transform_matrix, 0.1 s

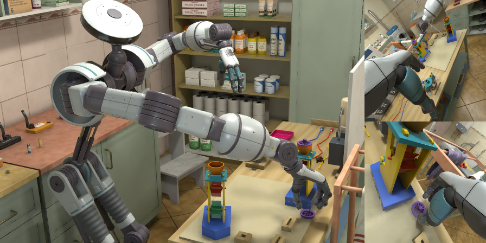R 909 -95 912, 0 0 -100, 85 53 0, 48, tips 21 23 153, 30 92 154, 5 91 154. L 470 362 1195, 0 0 -100, -72 70 -1, 119, tips 22 14 152, 30 -130 154, 6 -130 154. Camera 1132 -1714 1784, -38 87 -33, 92 38 -4
right matrix: -0.534 0.846 -0.003 0.909 0.846 0.534 0.004 -0.095 0.004 0.000 -1.000 0.912; gripper: 0.048; thumb: 0.021 0.023 0.153; index: 0.030 0.092 0.154; middle: 0.005 0.091 0.154
left matrix: -0.697 -0.717 0.005 0.470 -0.717 0.697 -0.002 0.362 -0.002 -0.005 -1.000 1.195; gripper: 0.119; thumb: 0.022 0.014 0.152; index: 0.030 -0.130 0.154; middle: 0.006 -0.130 0.154

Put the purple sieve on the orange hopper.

right matrix: -0.534 0.846 -0.001 0.910 0.846 0.534 0.003 -0.095 0.003 0.001 -1.000 0.902; gripper: 0.041; thumb: 0.021 0.027 0.153; index: 0.030 0.088 0.154; middle: 0.005 0.086 0.154
left matrix: -0.698 -0.716 0.005 0.470 -0.716 0.698 -0.003 0.362 -0.001 -0.005 -1.000 1.194
